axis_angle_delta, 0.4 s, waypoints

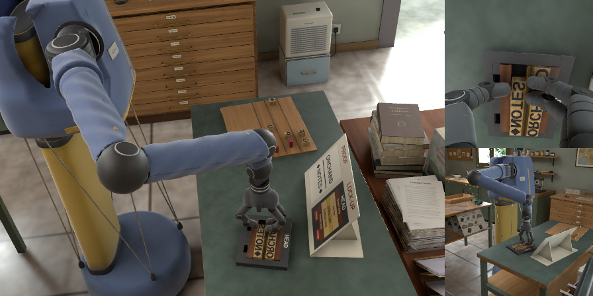R 632 -513 31, 1 0 -100, 98 -17 1, 25, tips 0 -26 159, 15 22 160, -15 22 160. Camera 592 -1601 1289, -5 77 -64, 100 0 -7

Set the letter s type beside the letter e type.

position: 0.1 0.2 1.0; rotation: -0.49 -0.87 0.02 0.1; gripper: 2.6; thumb: 0.0 0.0 0.0; index: 0.0 0.2 0.1; middle: 0.0 0.1 0.0
